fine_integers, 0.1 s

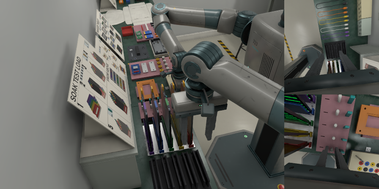R 451 -154 46, 8 -1 -100, -6 -100 0, 26. L 543 325 355, 0 0 -100, 100 -6 0, 60. Camera 720 712 893, -8 -75 -65, -97 20 -11
45124,-15407,4575,31300,-932,1327,2581,54265,32479,35460,22828,21581,-22,6044

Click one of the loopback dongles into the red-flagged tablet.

45119,-15418,4280,31301,-919,1354,2581,54238,32466,35475,22825,21577,-25,6044
